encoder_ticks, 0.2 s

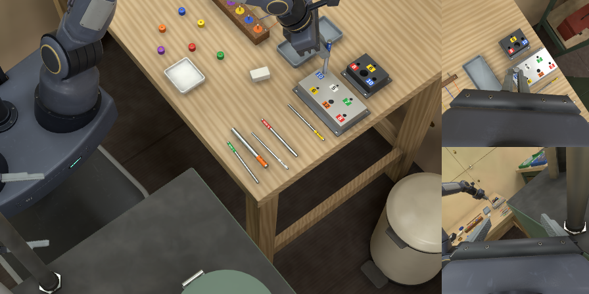R joints -12 -12 -12 128 66 45 96, 385 -94 238, 51 81 -28, 71 -58 -39, 110. L joints 2 21 -47 81 2 40 -1, 466 599 119, 35 35 -87, 70 -72 0, 9. Torso joints 423. Camera 990 -159 1383, -36 30 -88, 70 72 -4
1916,1911,1910,3507,2796,2559,3139,110,2067,2283,1512,2970,2067,2505,2034,9,423

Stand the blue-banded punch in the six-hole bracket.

1916,1911,1910,3507,2796,2559,3138,110,2070,2287,1514,2977,2069,2496,2033,0,423
